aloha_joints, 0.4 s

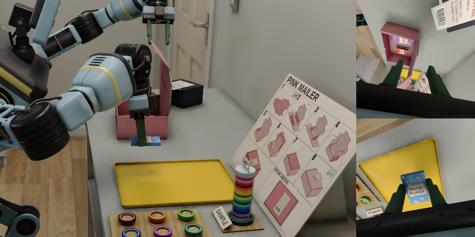R joints 152 65 -87 110 102 -106 51, 492 -350 112, 13 -3 -99, 7 100 -2, 44. L joints 152 32 -75 51 121 -108 -56, 620 226 251, -3 -54 -84, 100 -4 -1, 51. Torso joints 203. Base. Camera 330 -1576 599, 19 92 -33, 98 -19 5
[2.646, 0.558, -1.309, 0.892, 2.113, -1.892, -0.983, 0.46, 2.661, 1.132, -1.510, 1.923, 1.774, -1.844, 0.884, 0.40, 0.203, 0.000, 0.000, 0.000]

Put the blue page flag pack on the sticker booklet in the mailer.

[2.646, 0.559, -1.309, 0.892, 2.114, -1.892, -0.983, 0.46, 2.684, 0.895, -1.542, 1.922, 1.829, -1.776, 1.119, 0.38, 0.204, 0.000, 0.000, 0.000]
